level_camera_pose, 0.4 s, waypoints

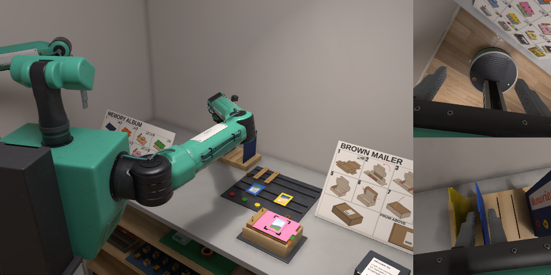R 113 747 1588, 32 84 44, 79 2 -61, 20. L -515 499 1300, 0 100 0, 98 0 -22, 110. Base. Camera 893, 0 44 90, 100 0 0
R528687647532584544579502439020 L371625575500600500598500478110 B500500500

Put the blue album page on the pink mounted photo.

R528686647532584544579502439000
